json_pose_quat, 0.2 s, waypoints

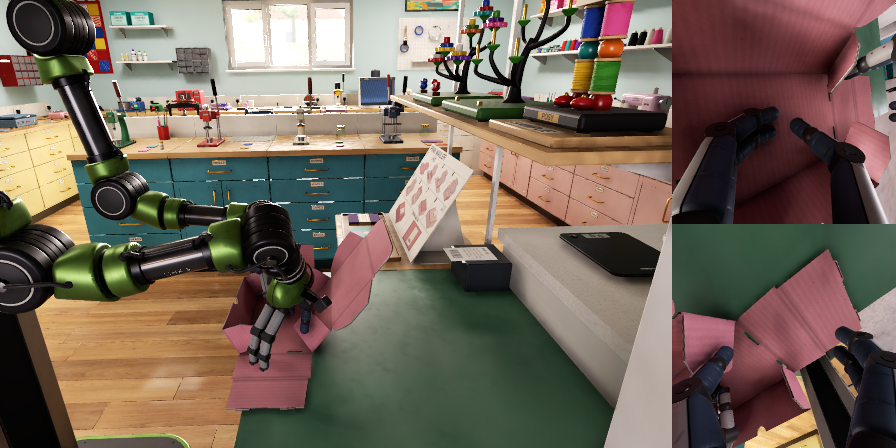R 560 -134 57, -16 -2 -99, -55 -83 10, 111, tips 0 -66 145, 12 63 146, -12 63 147. L 545 18 29, 34 -51 -79, -26 -86 45, 13, tips 0 15 146, 12 -14 147, -12 -16 146. Base. Camera 642 -751 514, 2 94 -35, 100 -3 -1
{"right": {"position": [0.560, -0.134, 0.057], "rotation": [0.032, 0.953, -0.292, -0.073], "gripper": 0.111, "thumb": [0.000, -0.066, 0.145], "index": [0.012, 0.063, 0.146], "middle": [-0.012, 0.063, 0.147]}, "left": {"position": [0.545, 0.018, 0.029], "rotation": [0.256, 0.941, -0.080, 0.204], "gripper": 0.013, "thumb": [0.000, 0.015, 0.146], "index": [0.012, -0.014, 0.147], "middle": [-0.012, -0.016, 0.146]}, "base": [0.000, 0.000, 0.000]}

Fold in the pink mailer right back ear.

{"right": {"position": [0.572, -0.115, 0.044], "rotation": [0.035, 0.950, -0.307, -0.037], "gripper": 0.112, "middle": [-0.012, 0.063, 0.146]}, "left": {"position": [0.544, 0.017, 0.017], "rotation": [0.259, 0.941, -0.080, 0.202], "gripper": 0.029, "thumb": [0.000, 0.015, 0.145], "middle": [-0.012, -0.046, 0.152]}}
